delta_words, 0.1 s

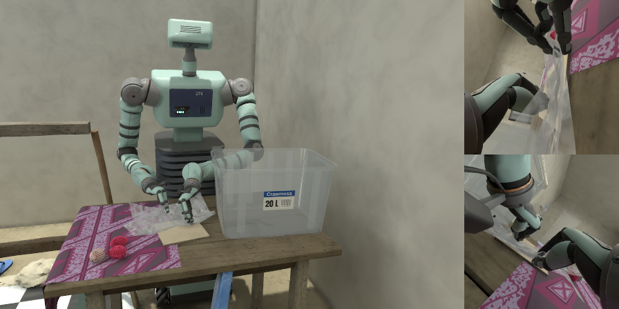R -226 471 1036, 42 79 -46, 33 -60 -73, 0, tips 12 31 105, 14 42 105, 5 37 57. L -138 486 996, 29 83 -49, 36 38 85, 0, tips 12 -36 104, 18 -41 105, 3 -40 105. Camera 1109, 0 24 97, 100 -2 0

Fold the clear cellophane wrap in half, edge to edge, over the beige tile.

R right 0t502513495i502488495m500500498 L up 4 away 1t502491496i499508497m500503499
